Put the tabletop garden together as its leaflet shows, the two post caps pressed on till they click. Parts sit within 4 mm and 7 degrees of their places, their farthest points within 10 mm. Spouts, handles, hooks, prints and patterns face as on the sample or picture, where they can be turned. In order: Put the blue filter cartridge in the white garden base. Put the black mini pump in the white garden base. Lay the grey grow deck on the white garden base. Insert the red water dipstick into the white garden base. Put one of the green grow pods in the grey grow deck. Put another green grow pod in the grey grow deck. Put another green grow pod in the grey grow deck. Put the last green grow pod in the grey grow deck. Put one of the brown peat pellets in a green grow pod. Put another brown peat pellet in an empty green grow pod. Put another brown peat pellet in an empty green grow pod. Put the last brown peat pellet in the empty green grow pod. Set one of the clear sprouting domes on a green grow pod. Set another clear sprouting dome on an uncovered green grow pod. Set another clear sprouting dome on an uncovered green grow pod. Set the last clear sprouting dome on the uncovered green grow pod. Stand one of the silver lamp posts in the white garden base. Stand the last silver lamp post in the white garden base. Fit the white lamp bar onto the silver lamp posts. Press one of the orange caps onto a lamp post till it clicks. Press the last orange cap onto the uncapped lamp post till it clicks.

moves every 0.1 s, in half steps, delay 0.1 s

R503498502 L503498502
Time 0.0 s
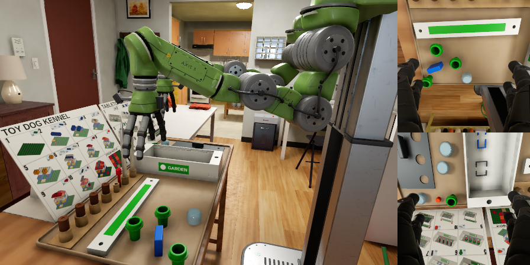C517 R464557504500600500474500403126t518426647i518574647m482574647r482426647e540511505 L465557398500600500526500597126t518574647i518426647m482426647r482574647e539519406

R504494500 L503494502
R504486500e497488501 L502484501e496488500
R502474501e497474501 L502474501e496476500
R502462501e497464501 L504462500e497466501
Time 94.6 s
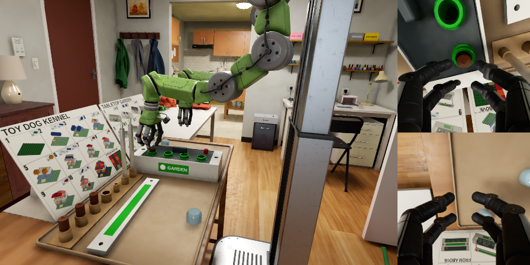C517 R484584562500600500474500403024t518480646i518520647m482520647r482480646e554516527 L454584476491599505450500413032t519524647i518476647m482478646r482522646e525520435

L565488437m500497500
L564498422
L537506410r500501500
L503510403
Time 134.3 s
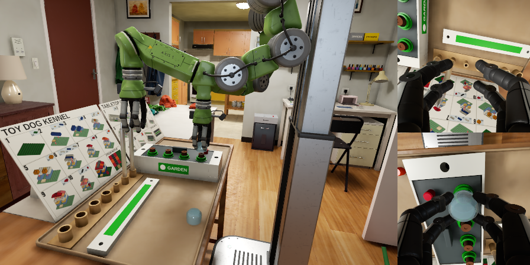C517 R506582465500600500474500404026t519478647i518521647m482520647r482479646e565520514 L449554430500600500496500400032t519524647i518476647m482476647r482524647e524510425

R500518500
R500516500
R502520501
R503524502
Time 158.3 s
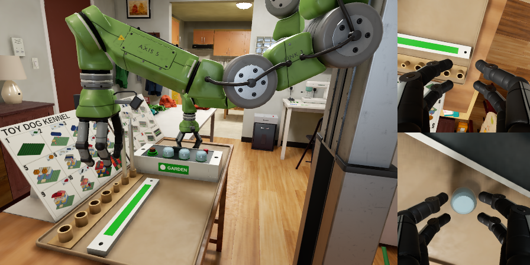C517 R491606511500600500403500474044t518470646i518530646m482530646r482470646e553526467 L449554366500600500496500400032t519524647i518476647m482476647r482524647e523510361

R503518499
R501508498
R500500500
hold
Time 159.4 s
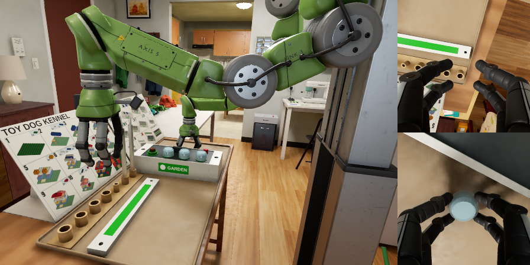C517 R491608511500600500403500474031t518477646i518524647m482523646r482477647e553527468 L449554366500600500496500400032t519524647i518476647m482476647r482524647e523510361

R503498499t500506498i500489496m500491497r500510497
R501486498t500504499i500492498m500495499r500507498
R501468498
R498446499
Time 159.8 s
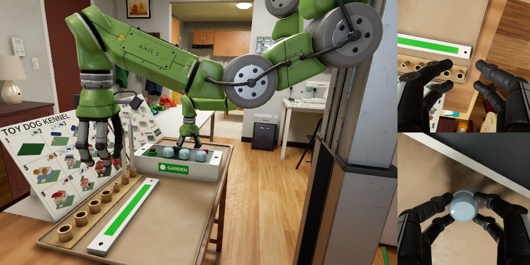C517 R491605511500600500403500474029t519478646i518522646m482521646r482478646e553526467 L448554366500600500496500400032t519524647i518476647m482476647r482524647e523510361

R498432496
R492426490t500505498i500491497m500494498r500508497
R484428483t500506498i500490497m500493498r500510497
R475430475i500489496m500491497r500511496
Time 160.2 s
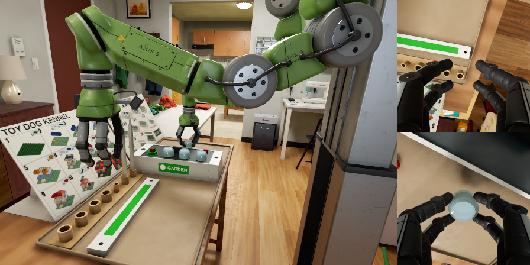C517 R490592509499600500403500474028t519478646i518522646m482521646r482478646e554524466 L449554366500600500496500400032t519524647i518476647m482476647r482524647e523510361

R464436466499498497500t500506498
R449452452499488497500
R438468441500478500500i500489497r500510497
R431486436499470502500t500503499i500493498m500496499r500506498
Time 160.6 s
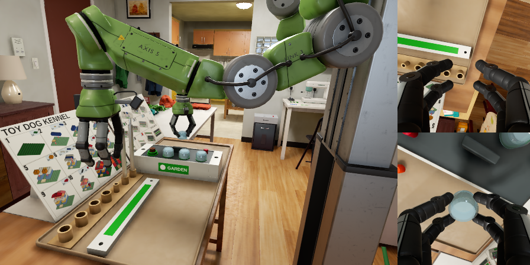C517 R478579499500600501406501466027t519478646i518522646m482520645r482479646e548520466 L449554366500600500496500400032t519524647i518476647m482476647r482524647e523510361

R430502434498464499500r500507498
R429506435500462500500t500505499i500491498m500494499r500508498
R433508437499464502500t500506498i500490497m500493498r500510497
R440506442499468502500i500489497m500492498r500511497
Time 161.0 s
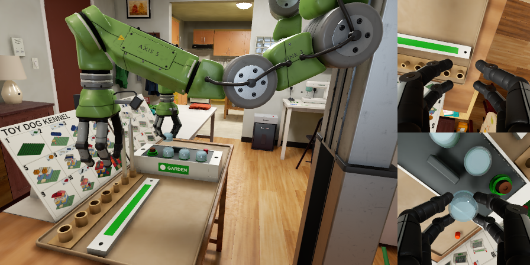C517 R465580486501600501417501444028t519478646i518522646m482521646r482478646e537518464 L448554366500600500496500400032t519524647i518476647m482476647r482524647e523510361

R449504452499472502500
R466502467499480502500
R481502481499488502500r500510497
R494500491t499504499i500491497m500494498r500508498
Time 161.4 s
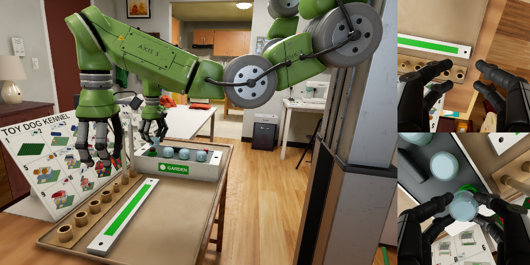C517 R454581477501600501429501429027t519479645i518522646m482521646r482479646e530516462 L448554366500600500496500400032t519524647i518476647m482476647r482524647e523510361

Rt499503499i500493498m500496499r500506498
hold
hold
hold
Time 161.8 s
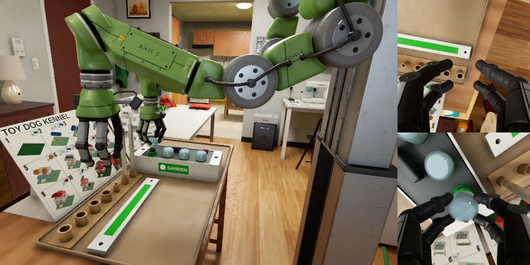C517 R454581476500600500430501429028t518478646i518522646m482521646r482478646e530516462 L449554366500600500496500400032t519524647i518476647m482476647r482524647e523510361

hold
R502506501
R502514501
R503516499
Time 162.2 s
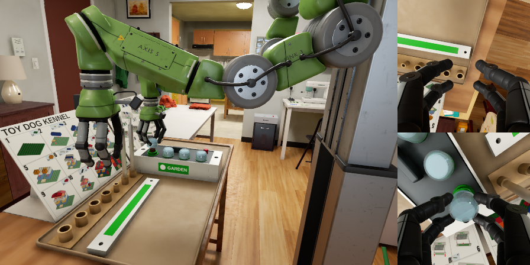C517 R454583476501600500429501429028t518478646i518522646m482521646r482478646e530516462 L448554366500600500496500400032t519524647i518476647m482476647r482524647e523510361

R502516501
R502520501
R503526499
R503524499
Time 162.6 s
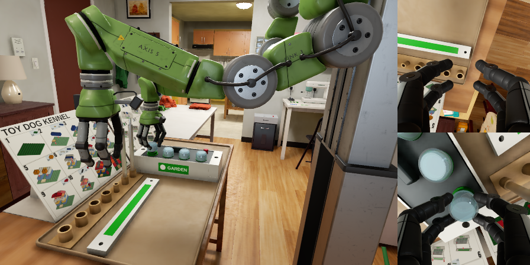C517 R454588476501600500429501429028t518478646i518522646m482521646r482478646e529518463 L449554366500600500496500400032t519524647i518476647m482476647r482524647e523510361

R502518501
hold
hold
hold
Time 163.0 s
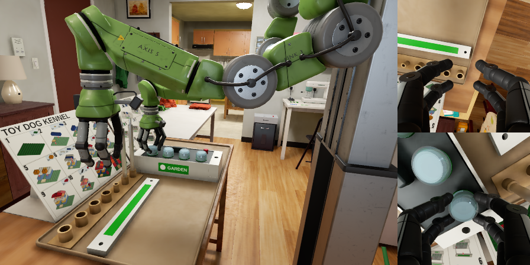C517 R454590477500600500429501429028t518478646i518522646m482521646r482478646e529518463 L449554366500600500496500400032t519524647i518476647m482476647r482524647e523510361

R503500499
Rt500503499i500495499m500497499r500505499
R503498499t500501500i500498500m500499500r500502500
Rt500499500i500501500m500501500r500499500
Ri500501500m500501500r500499500
Rt500498500i500502500m500502500r500498500
Rt500497500i500502500m500503500r500498500
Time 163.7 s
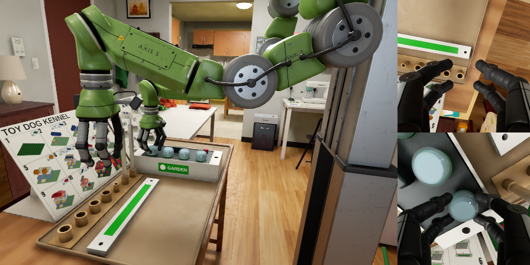C517 R454590476500600500429501429031t518477646i518524646m482522646r482477646e529518463 L448554366500600500496500400032t519524647i518476647m482476647r482524647e523510361

Rt500494500i500506500m500507500r500494500
R502494501r500494500
R502480501
R500464500
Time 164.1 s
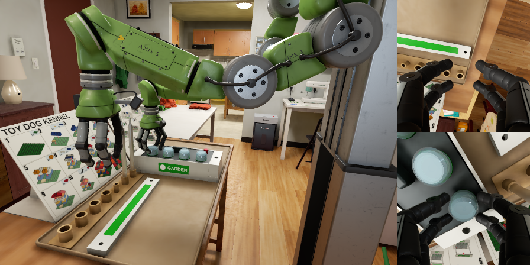C517 R454589477500600500429501429043t518471646i518529646m482529646r482471646e530518463 L448554366500600500496500400032t519524647i518476647m482476647r482524647e523510361

R500444500m500502500
R502430501t500499500
R500424500t500499501m500501501
R496422500
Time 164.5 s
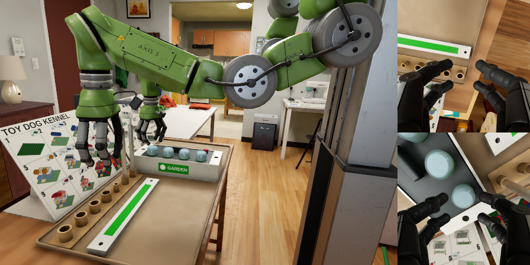C517 R454577477500600500429500429044t518470646i518530646m482530646r482470646e530515463 L449554366500600500496500400032t519524647i518476647m482476647r482524647e523510361

R491422499
R486422501
R467422501
R447426498
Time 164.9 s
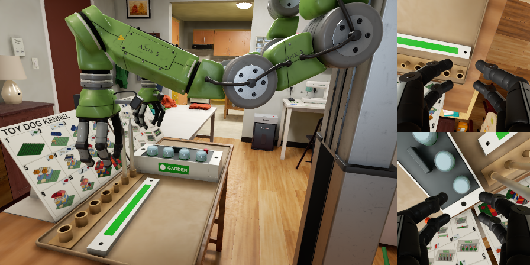C517 R451560477500600500429500429044t518469647i518530646m482531647r482470646e524507463 L449554366500600500496500400032t519524647i518476647m482476647r482524647e523510361

R436440475
R435458448
R454470434499500502500
R478476433
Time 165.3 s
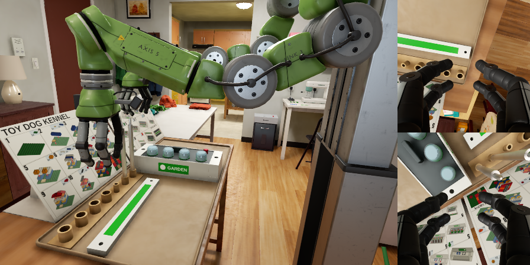C517 R436548467501600500429501429044t518469647i518530646m482530647r482470646e512498460 L448554366500600500496500400032t519524647i518476647m482476647r482524647e523510361

R495484447
R501490468
R504496486
hold
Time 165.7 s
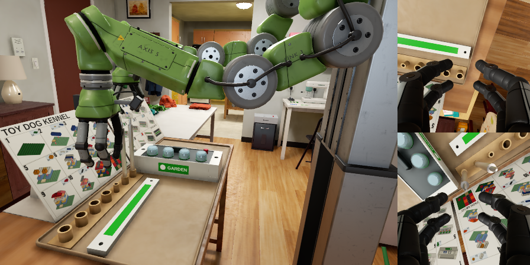C517 R435545459500600500429500429044t518469647i518530646m482530647r482470646e511497457 L449554366500600500496500400032t519524647i518476647m482476647r482524647e524510361

hold
hold
hold
hold
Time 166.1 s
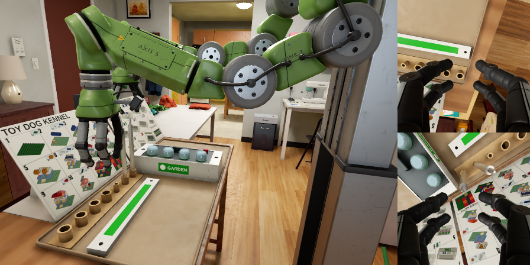C517 R435546459500600500429500429044t518469647i518530646m482530647r482470646e511497457 L448554366500600500496500400032t519524647i518476647m482476647r482524647e523510361

R504496500
hold
hold
hold
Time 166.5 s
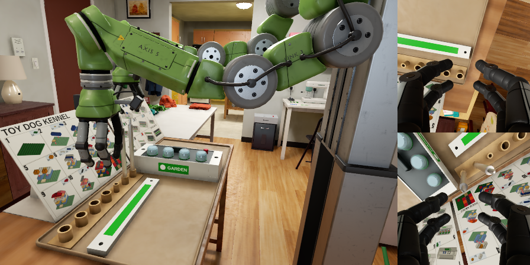C517 R435545459500600500429500429044t518469647i518530646m482530647r482470646e511497457 L449554366500600500496500400032t519524647i518476647m482476647r482524647e523510361

R504516500t500505500i500495500m500494500r500504500
R504536500
R502552501t500505500r500504500
R502560501t500504500i500497500m500497500r500504500
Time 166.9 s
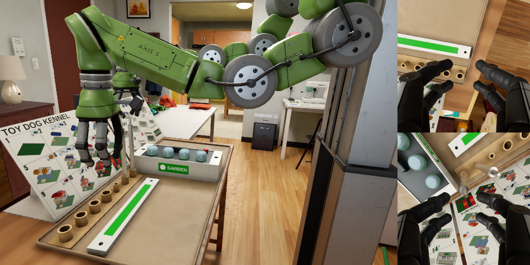C517 R435554459500600500429500429035t518475647i518525646m482525647r482474646e511501457 L449554366500600500496500400032t519524647i518476647m482476647r482524647e523510361

R503566502t500504499i500495499m500494498r500505499
R502564501t500501500i500499500m500499500r500501500
R503564499r500501500
R503562499i500501501r500500501
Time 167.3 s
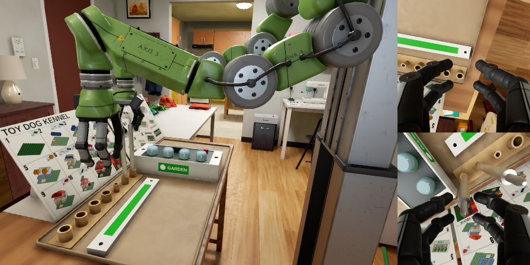C517 R435567459500600500430500429030t518477647i518523646m482523646r482476646e512506457 L448554366500600500496500400032t519524647i518476647m482476647r482524647e523510361

R504548500
R502530501
R502514501
hold
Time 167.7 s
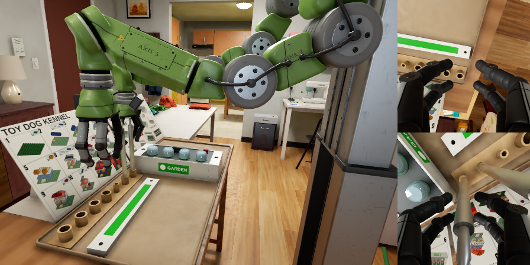C517 R435575459500600500429500429031t518476647i518524647m482523647r482476647e512508457 L448554366500600500496500400032t519524647i518476647m482476647r482524647e523510361

hold
hold
Rt500505500i500494500m500495500r500505500
hold
Rt500505500i500494500m500495500r500505500
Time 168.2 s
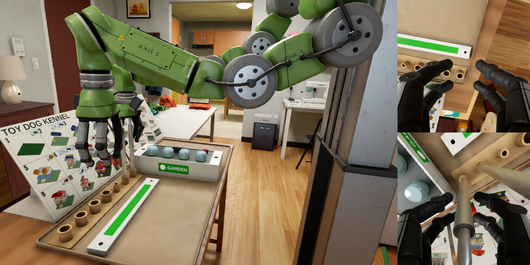C517 R435575459500600500429500429024t518480647i518520647m482521647r482479647e512508457 L448554366500600500496500400032t519524647i518476647m482476647r482524647e523510361

Rt500505500i500494500m500495500r500505500
Rt500505500i500494500m500495500r500505500
Rt500505500i500494500m500495500r500505500
Rt500503500i500497500m500494500r500505500
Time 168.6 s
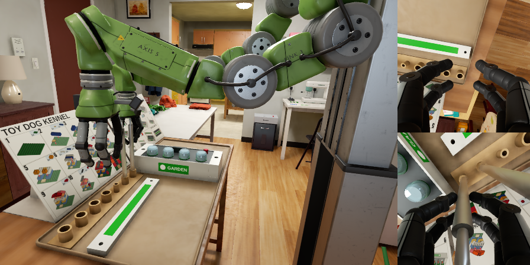C517 R435575459500600500429500429014t518485647i518515647m482515647r482485647e512508457 L448554366500600500496500400032t519524647i518476647m482476647r482524647e523510361

Rt500500499i500499499m500495500r500505500
Rt500500499m500494500r500506500
Rm500494500r500506500
Rm500494500r500506500
